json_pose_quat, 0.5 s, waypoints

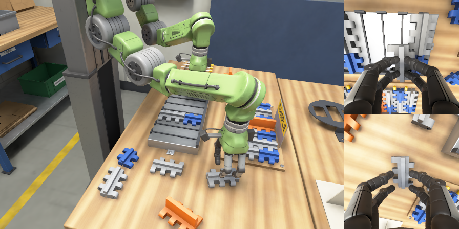R 494 -386 909, 0 0 -100, -32 95 0, 31, tips 19 -24 146, 18 24 146, -18 24 146, -18 -24 146. L 347 -12 945, 0 0 -100, 0 100 0, 7, tips 19 11 146, 18 -12 145, -18 -10 146, -18 13 145. Base. Camera 437 -896 1434, -17 80 -58, 97 23 3
{"right": {"position": [0.494, -0.386, 0.909], "rotation": [0.000, 0.164, -0.986, -0.001], "gripper": 0.031, "thumb": [0.019, -0.024, 0.146], "index": [0.018, 0.024, 0.146], "middle": [-0.018, 0.024, 0.146], "ring": [-0.018, -0.024, 0.146]}, "left": {"position": [0.347, -0.012, 0.945], "rotation": [0.001, 0.001, 1.000, 0.000], "gripper": 0.007, "thumb": [0.019, 0.011, 0.146], "index": [0.018, -0.012, 0.145], "middle": [-0.018, -0.010, 0.146], "ring": [-0.018, 0.013, 0.145]}, "base": [0.000, 0.000, 0.000]}

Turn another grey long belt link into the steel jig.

{"right": {"position": [0.493, -0.386, 0.909], "rotation": [0.000, 0.164, -0.986, 0.000], "gripper": 0.032, "thumb": [0.019, -0.023, 0.146]}, "left": {"position": [0.346, -0.014, 0.941], "rotation": [-0.002, 0.019, 1.000, 0.010], "gripper": 0.000, "thumb": [0.019, 0.002, 0.142], "index": [0.018, 0.001, 0.140], "middle": [-0.018, 0.003, 0.140], "ring": [-0.018, 0.002, 0.141]}}
